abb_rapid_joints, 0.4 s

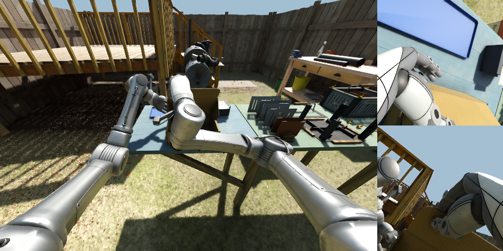R joints 67 24 -59 119 -21 -89 72, 646 54 269, 86 13 -49, 48 8 87, 0, tips 18 45 133, 24 60 135, 6 58 136, -11 57 132. L joints 61 17 -1 74 63 -101 94, 773 69 126, -21 -94 -26, -57 -10 82, 82, tips 11 -2 134, 25 -100 135, 7 -100 135, -12 -101 132. Torso joints 543. Base. Head 0 36. Camera 144 1 458, 81 0 -59, 0 -100 0
T_ROB_R: MoveAbsJ [66.8,24.1,-58.8,118.8,-21.4,-89.1,71.6], vmax, fine, tool0;
T_ROB_R: g_MoveTo 0.0;
T_ROB_R: Set_thumb [17.7,45.0,133.3];
T_ROB_R: Set_index [24.1,59.8,134.9];
T_ROB_R: Set_middle [6.3,57.6,135.5];
T_ROB_R: Set_ring [-11.0,56.8,132.0];
T_ROB_L: MoveAbsJ [61.0,17.3,-1.1,74.2,63.0,-100.7,94.0], vmax, fine, tool0;
T_ROB_L: g_MoveTo 81.6;
T_ROB_L: Set_thumb [10.7,-2.1,133.9];
T_ROB_L: Set_index [24.8,-99.7,135.3];
T_ROB_L: Set_middle [7.0,-100.0,134.8];
T_ROB_L: Set_ring [-11.8,-100.8,131.5];
Set_torso [542.8];
Set_base [0.0,0.0,0.0];
Set_head [-0.1,35.5];

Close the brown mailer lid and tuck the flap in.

T_ROB_R: MoveAbsJ [61.0,25.8,-66.2,112.8,-48.8,-80.1,84.2], vmax, fine, tool0;
T_ROB_R: Set_thumb [18.7,68.1,123.2];
T_ROB_R: Set_index [22.2,46.8,129.4];
T_ROB_R: Set_middle [6.0,47.3,130.3];
T_ROB_R: Set_ring [-10.8,49.7,128.8];
T_ROB_L: MoveAbsJ [61.0,17.3,-1.1,74.1,63.0,-100.6,93.9], vmax, fine, tool0;
T_ROB_L: g_MoveTo 81.5;
T_ROB_L: Set_thumb [11.1,-2.1,133.9];
T_ROB_L: Set_index [24.8,-99.9,135.3];
T_ROB_L: Set_middle [7.0,-100.2,134.8];
T_ROB_L: Set_ring [-11.8,-100.7,131.5];
Set_base [0.0,0.1,0.0];
Set_head [-0.1,35.6];
